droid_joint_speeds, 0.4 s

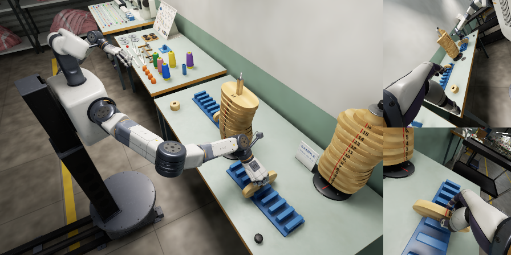R joints 107 83 -129 81 52 -66 118, 470 -719 100, 26 -5 -97, -17 -99 1, 15, tips 15 26 125, 15 68 126, 6 43 74, -10 41 66, -22 39 59. L joints 8 69 26 129 121 -78 -25, 355 251 334, 12 -32 -94, -32 88 -34, 96, tips 15 12 123, 21 -106 124, 4 -106 125, -13 -107 122, -28 -104 102. Torso joints 590. Base. Camera -110 -998 998, 44 58 -69, 76 -65 -6

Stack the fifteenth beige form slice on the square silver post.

[0.00, 0.00, 0.00, 0.00, 0.00, 0.00, 0.00, 0.95, 0.000, 0.015, 0.000, 0.001, -0.016, 0.000, 0.000, 0.000, 0.000, 0.000, 0.000, 0.000, 0.000, 0.000, 0.000, 0.00, 0.00, 0.00, 0.00, 0.00, 0.00, 0.00, 0.00, 0.000, 0.000, 0.000, 0.000, 0.000, 0.000, 0.000, 0.000, 0.000, 0.000, 0.000, 0.000, 0.000, 0.000, 0.000, 0.000, 0.000, 0.000, 0.000]
